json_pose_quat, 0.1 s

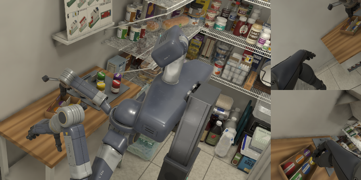R 586 -37 133, 7 -7 -100, 64 -76 10, 0, tips 15 44 124, 24 52 125, 6 53 125, -10 41 61, -21 40 55. L 331 344 241, 0 0 -100, -100 0 0, 96, tips 15 12 123, 21 -106 124, 4 -106 125, -13 -107 122, -28 -104 102. Base. Camera -226 932 1070, 32 -77 -56, -85 -49 18
{"right": {"position": [0.586, -0.037, 0.133], "rotation": [0.044, 0.939, 0.340, 0.019], "gripper": 0.000, "thumb": [0.015, 0.044, 0.124], "index": [0.024, 0.052, 0.125], "middle": [0.006, 0.053, 0.125], "ring": [-0.010, 0.041, 0.061], "little": [-0.021, 0.040, 0.055]}, "left": {"position": [0.331, 0.344, 0.241], "rotation": [0.002, 0.707, -0.707, 0.000], "gripper": 0.096, "thumb": [0.015, 0.012, 0.123], "index": [0.021, -0.106, 0.124], "middle": [0.004, -0.106, 0.125], "ring": [-0.013, -0.107, 0.122], "little": [-0.028, -0.104, 0.102]}, "base": [0.000, 0.000, 0.000]}

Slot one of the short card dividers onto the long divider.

{"right": {"position": [0.599, -0.083, 0.133], "rotation": [0.043, 0.913, 0.405, 0.021], "gripper": 0.013, "thumb": [0.015, 0.032, 0.124], "index": [0.025, 0.063, 0.125], "middle": [0.006, 0.062, 0.125], "ring": [-0.010, 0.042, 0.062], "little": [-0.022, 0.040, 0.057]}, "left": {"rotation": [0.001, 0.707, -0.707, 0.000]}}
